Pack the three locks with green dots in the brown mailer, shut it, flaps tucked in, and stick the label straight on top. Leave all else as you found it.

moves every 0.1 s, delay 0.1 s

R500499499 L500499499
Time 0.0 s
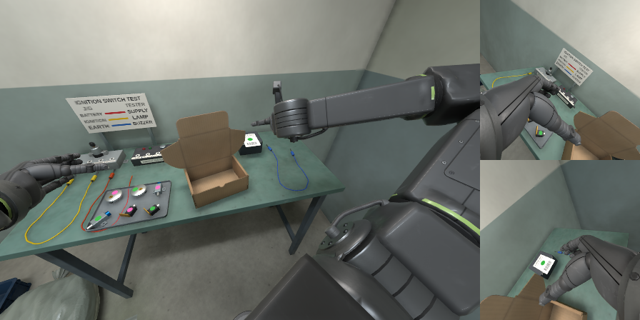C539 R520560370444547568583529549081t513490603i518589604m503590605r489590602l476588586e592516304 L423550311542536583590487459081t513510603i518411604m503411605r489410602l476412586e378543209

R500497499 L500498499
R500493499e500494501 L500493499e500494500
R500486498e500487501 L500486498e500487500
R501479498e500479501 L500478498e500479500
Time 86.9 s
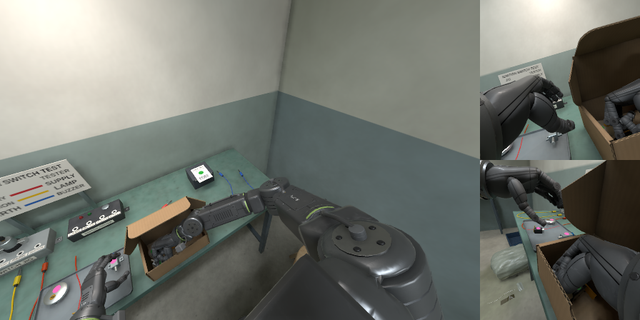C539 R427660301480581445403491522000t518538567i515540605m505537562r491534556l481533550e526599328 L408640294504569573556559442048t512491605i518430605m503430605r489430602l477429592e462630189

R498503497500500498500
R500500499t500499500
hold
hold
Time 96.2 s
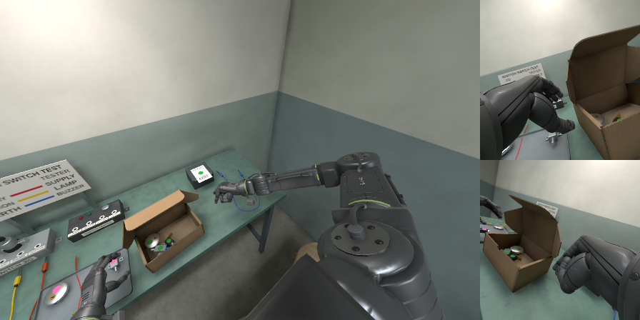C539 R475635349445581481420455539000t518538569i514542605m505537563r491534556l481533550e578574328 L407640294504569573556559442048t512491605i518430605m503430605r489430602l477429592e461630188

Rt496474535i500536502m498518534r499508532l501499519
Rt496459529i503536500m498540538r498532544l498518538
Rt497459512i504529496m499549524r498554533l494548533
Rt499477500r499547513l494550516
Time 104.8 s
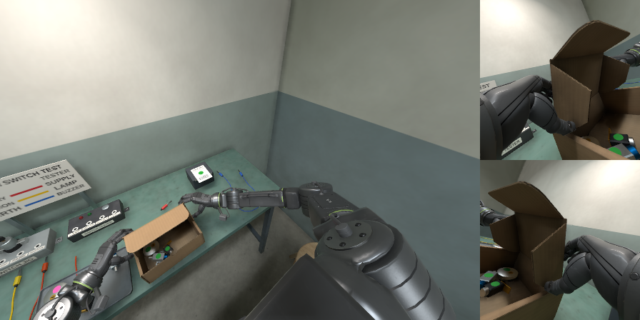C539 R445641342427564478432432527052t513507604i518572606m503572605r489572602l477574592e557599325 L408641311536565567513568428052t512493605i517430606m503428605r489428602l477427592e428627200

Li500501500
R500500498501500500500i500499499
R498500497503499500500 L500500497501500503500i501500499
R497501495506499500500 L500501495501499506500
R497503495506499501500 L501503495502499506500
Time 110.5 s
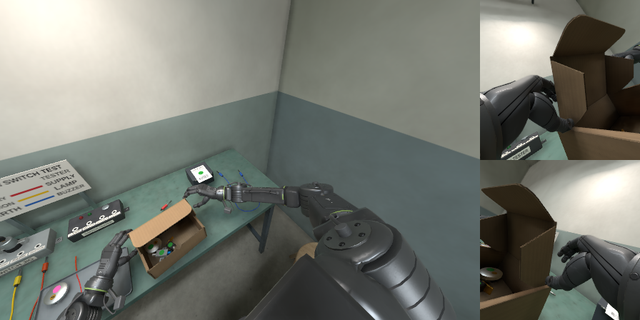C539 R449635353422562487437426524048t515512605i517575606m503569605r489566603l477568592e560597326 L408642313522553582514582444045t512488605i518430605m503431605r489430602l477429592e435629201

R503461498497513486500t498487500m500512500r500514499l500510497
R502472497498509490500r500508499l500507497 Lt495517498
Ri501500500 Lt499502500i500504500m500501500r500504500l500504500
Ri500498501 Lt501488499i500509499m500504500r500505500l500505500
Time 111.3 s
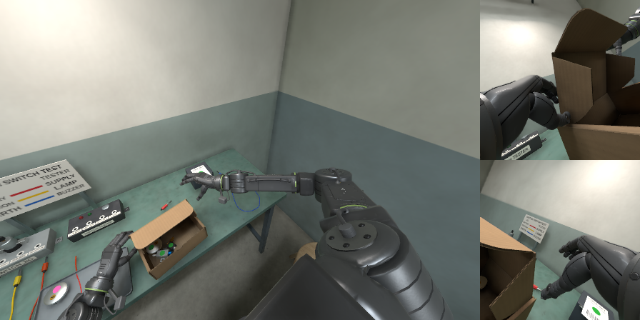C539 R451623353431572495431437537074t513496605i517583606m503582605r489583602l477581589e567588328 L408643313522553582514581444019t514470601i517440604m503437604r489435603l477434592e436629201

Lt500498500i500507499m500507500r500510500l500510500
R500499498 Lt499506502i500502500m500503500r500508500l500508500
R499490495499502495500 Lt499507503i500501501r500506500l500506500
R499477490497505489500 Li500501501m500500501
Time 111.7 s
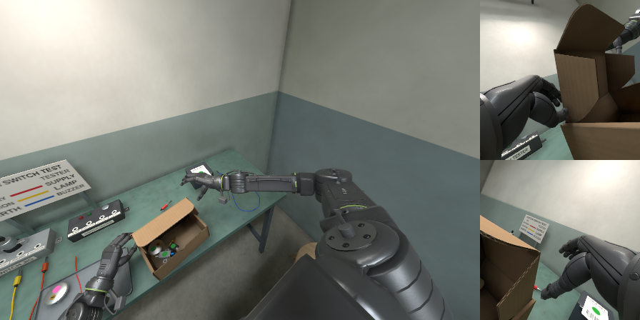C539 R451623353431572495431437537074t513496605i518583605m503582605r489583602l477581589e566587329 L408643313522553582514582444015t513472602i517444604m503444604r489445603l477444592e435629201

R498468484496507484500
R497467479496507481500e493459518 Li500502500m500502500r500502499l500502500
R493471475495506480500 Li500502500m500502500r500503500l500502500
R489475472495504479500 Ll500502500
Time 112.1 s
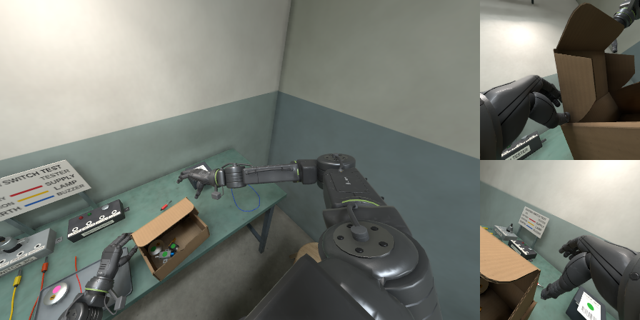C539 R450613348445584497425452545074t513496605i518583605m503582605r489583602l477581589e565574335 L408643313522553582514582444019t512476604i517444605m503445605r489449602l477447592e436629201

R484479471494502479500
R481483470494501479500
R478487470493501479500
R476491471493502480500
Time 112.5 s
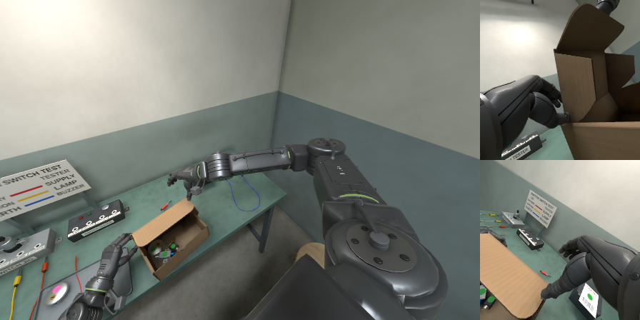C539 R445606338468594492417476551074t513496605i518583605m503582605r489583602l477581589e552567340 L408643313522553582514582444019t512476604i517444606m503446605r489451603l477449592e436629201

R474495472492502480500e445484508 Lt500501500
R474499474492502481500
R475503477491502481500
R476507479490502482500
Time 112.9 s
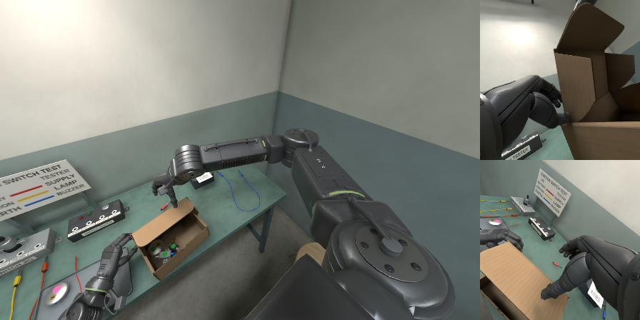C539 R437605329491598482416502554074t513496605i518583605m503582605r489583602l477581589e533563342 L408643313522553582514582444019t512477604i517444606m503446605r489451603l477449592e436629201

R478512482489503483500
R481516485489504484500e458497492
R485518488489504485500e465494492
R489518491489503487500e470493492
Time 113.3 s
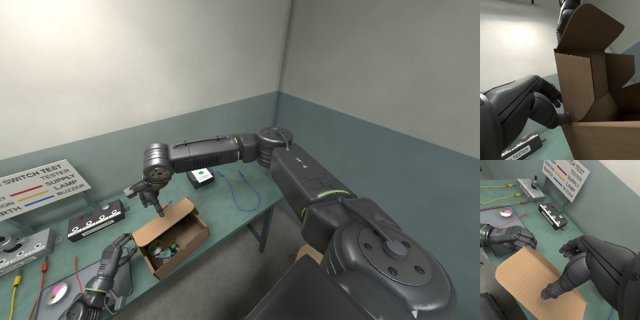C539 R430610322511594469421527555074t513496605i518583605m503582605r489583602l477581589e517561340 L408643313522553582514582444020t512477604i517444606m503446605r489451603l477449592e436629201

R494514495492502491500e480495494
hold
hold
hold
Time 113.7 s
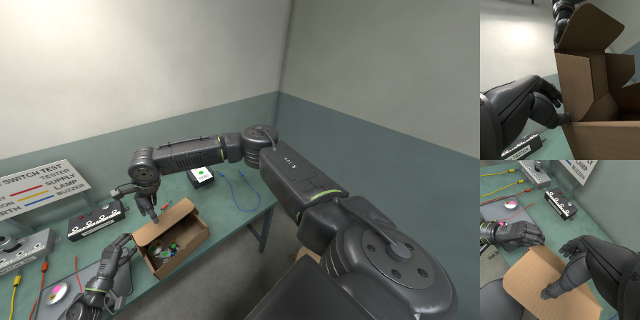C539 R428614321520590460426540553074t513496605i518583605m503582605r489583602l477581589e512560338 L408643313522553582514582444020t512477604i517444606m503446605r489451603l477449592e436629201

hold
hold
hold
R501500500
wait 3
R505503497497497496500e497497499
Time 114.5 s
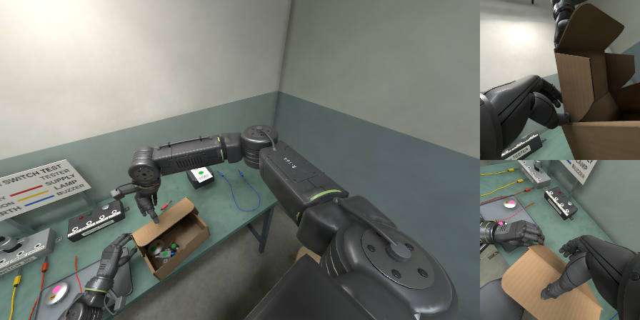C539 R428614321519590460425540554074t513496605i518583605m503582605r489583602l477581589e512560338 L408643313522553582514582444020t512477604i517445606m503446605r489451603l477449592e436629201

R510507495495495492500e493495498
R511511493495495493500e494498498
R509513493t500501500i500499500m500499500r500499500e499501500 Le499499502
R507511493502499503500t500504501i500496501
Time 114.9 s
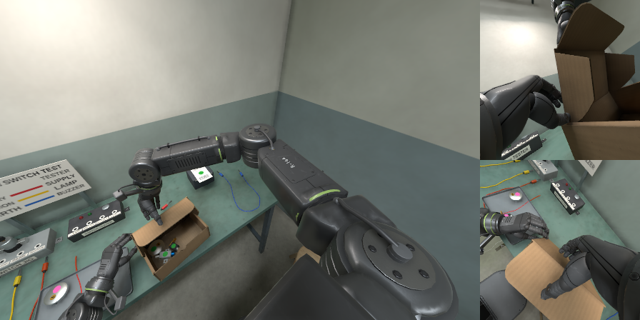C539 R431618319528586457426548548073t513496605i518583605m503582605r489583602l477581589e512560338 L408644313522553582514582444020t512477604i517445606m503446605r489451603l477449592e436629201

R506509494505500507500t500501500i500499500
R505505495507500511500t500505501i500496501m500498500
R505505495507500512500t500506501r500494500l500496502 Ll500501500
R506506495508500513500 Lt501503500i500498500m500498500r500498500l499498500
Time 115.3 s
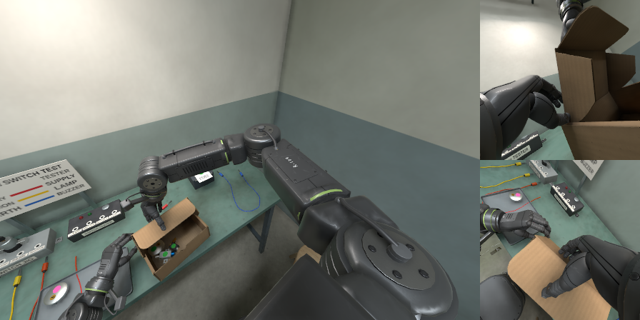C539 R433621318518591464421536550068t513500606i517580606m503580605r489581602l477580590e516560339 L408643313522553582514582444019t512477604i517445605m503446605r489451603l477449592e436629201

R506507495508500513500 Lt501513500i500486500m500485500r500479500l500479500
R507507494508500513500
R506508494508500513500 Lt500501500i500498500m500498500r500494499l501495499
R507508494509500513500 Lt500504500i500499500m500499500r500498499l500499499
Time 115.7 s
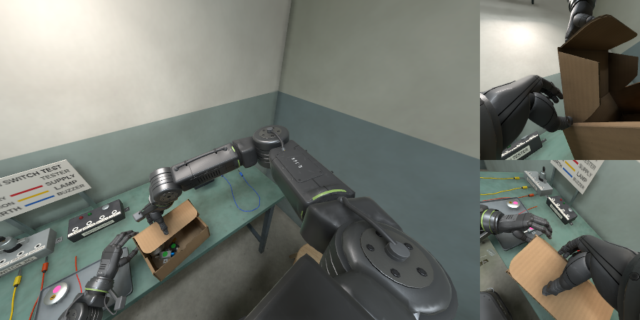C539 R434623316503596473417518553065t513501606i518578606m503580605r489577602l477577591e522562341 L408643313522553582514582444038t513485604i517434606m503434605r489433603l477432593e436629201

R505506496506500510500 Lt500508501i500497500m500497500r500497499l500497499
Lt499510500
Rt500504500i500498500r500502500l500502499 Lt499510500r500497500
R500501499t500505500m500499500 Lt500511500
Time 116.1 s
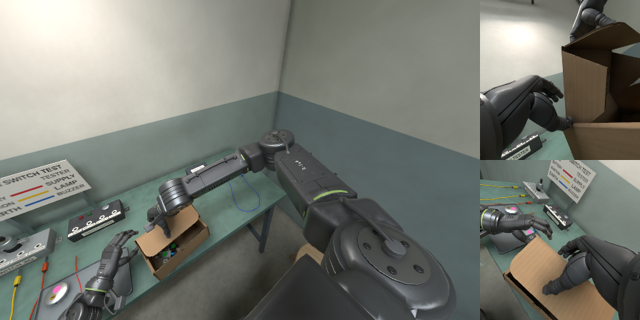C539 R435625316495597478416508554064t513502606i518578606m503580605r489577602l477577591e525565341 L408643313522553582514582444042t513486604i517431606m503431605r489431602l477429592e435629201

Rt500503500r500499500l499500500 Lt500512500
Rt500502500r500497500l499500500 Lt499513500
Rm500499500l499500500 L500500499t499513500
Lt499514500
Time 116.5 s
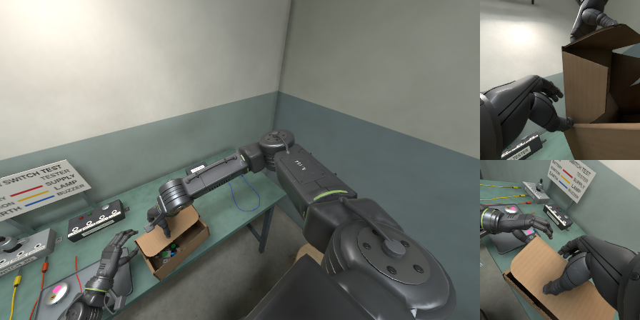C539 R435625316495597478416508554063t513503606i518577606m503579605r489576602l477575592e525565341 L408643313522553582514582444043t513487604i517431606m503431605r489430602l477429592e435629201

Rt500503500 Lt499515500
L501501499t499515499
Ri500498500
Rm500499500r500499500l500501500 Lt499515499
R501501497502500502500 Lt499515499
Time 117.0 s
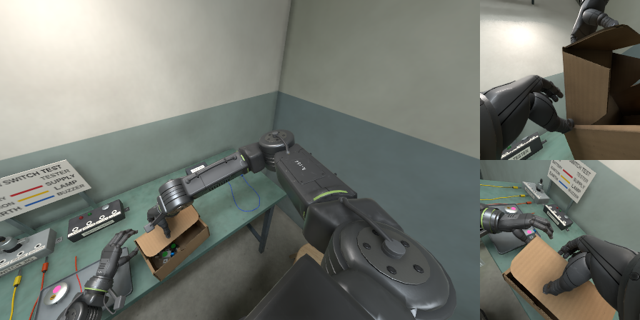C539 R435625316495597478416508554062t513503606i518577606m503578605r489575602l477575592e525565341 L408642313522552582514582444045t513489604i517431606m503431605r489430602l477429592e435629201

R503504496504501505500t500503500i500498500 Lt499516499
R505507494507501510500r500499500
R506509494508500513500m500499500
R505510495509500514500t501504500i500497500r500499500l500499500 Lt498516499
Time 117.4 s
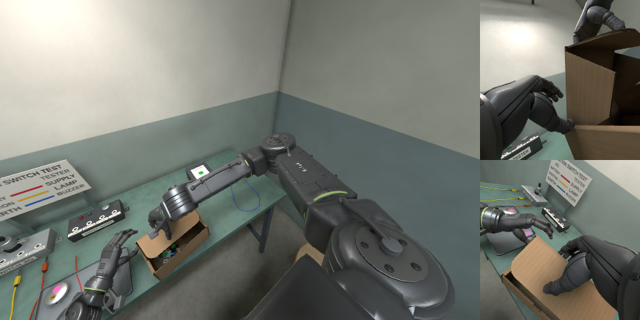C539 R436627315486598485416496555061t512504605i517576606m503578605r490574602l477576592e529569341 L408642313522552582514582444046t513489604i517431606m503431605r489430602l477429592e435629201

R505510495508500513500m500499500 Lt498517499
R504509496508500513500t501504500i500497500m500499500r500498500l500499500
R504509496508500513500m500498500l500499500 Lt499517498
R503509497508500512500t501504500i500497500r500498500
